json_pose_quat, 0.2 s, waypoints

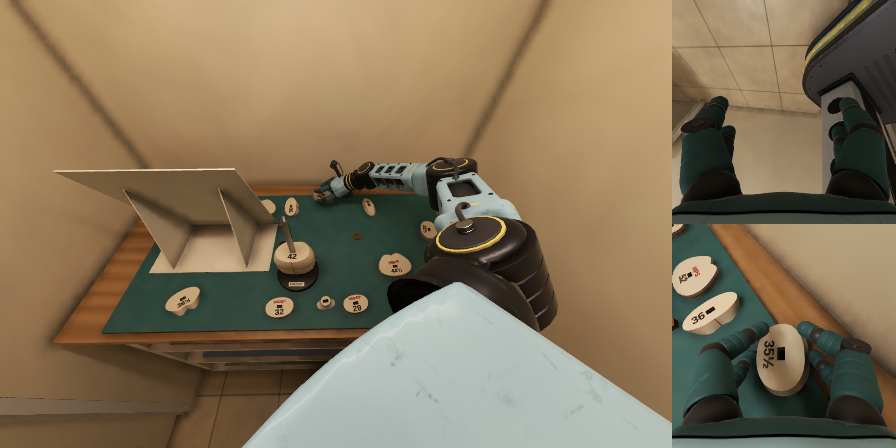R 597 -485 886, 74 27 -61, 24 -96 -14, 28, tips 19 -23 130, 19 22 129, -19 36 131, -19 -38 131. L -78 289 505, -42 -12 -90, 62 -76 -19, 112, tips 19 66 131, 19 -66 131, -19 -66 131, -19 66 131. Base. Head -46 50. Camera 105 -56 1478, 44 -46 -77, -72 -70 0
{"right": {"position": [0.597, -0.485, 0.886], "rotation": [0.115, -0.893, -0.081, -0.427], "gripper": 0.028, "thumb": [0.019, -0.023, 0.130], "index": [0.019, 0.022, 0.129], "middle": [-0.019, 0.036, 0.131], "ring": [-0.019, -0.038, 0.131]}, "left": {"position": [-0.078, 0.289, 0.505], "rotation": [0.018, -0.911, -0.347, 0.224], "gripper": 0.112, "thumb": [0.019, 0.066, 0.131], "index": [0.019, -0.066, 0.131], "middle": [-0.019, -0.066, 0.131], "ring": [-0.019, 0.066, 0.131]}, "base": [0.000, 0.000, 0.000], "head": [-0.797, 0.880]}

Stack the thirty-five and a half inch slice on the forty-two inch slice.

{"right": {"position": [0.596, -0.485, 0.898], "thumb": [0.019, -0.022, 0.129], "index": [0.019, 0.021, 0.129], "middle": [-0.019, 0.027, 0.130], "ring": [-0.019, -0.029, 0.130]}, "left": {"rotation": [0.017, -0.911, -0.347, 0.223]}}
